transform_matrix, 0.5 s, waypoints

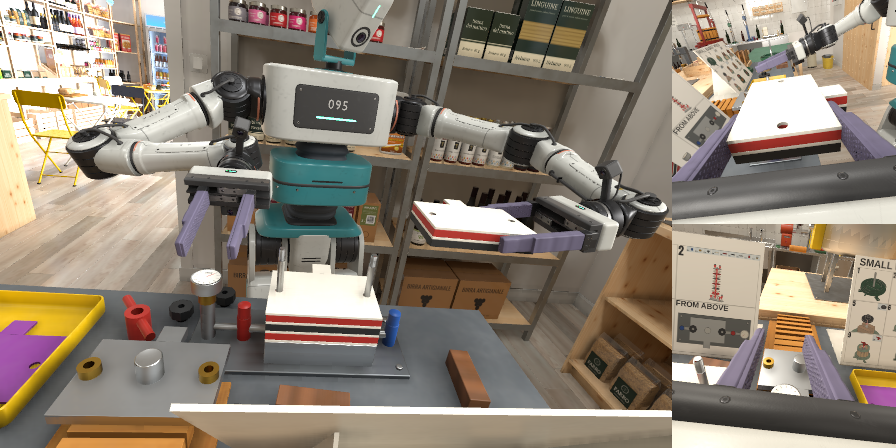R 537 -264 1045, 95 -19 -26, -20 -98 -3, 52. L 538 170 1073, -19 -97 -17, -98 19 0, 110. Base. Camera 955 -231 1265, -87 29 -39, 26 96 12
right matrix: 0.247 -0.204 0.947 0.537 -0.077 -0.979 -0.190 -0.264 0.966 -0.026 -0.257 1.045; gripper: 0.052
left matrix: -0.037 -0.982 -0.187 0.538 -0.169 0.191 -0.967 0.170 0.985 -0.004 -0.173 1.073; gripper: 0.110
base: 0.000 0.000 0.000

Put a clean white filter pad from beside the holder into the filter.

right matrix: 0.575 -0.228 0.786 0.554 -0.151 -0.974 -0.171 -0.283 0.804 -0.021 -0.594 1.040
left matrix: -0.035 -0.982 -0.187 0.538 -0.162 0.191 -0.968 0.165 0.986 -0.004 -0.166 1.074; gripper: 0.100
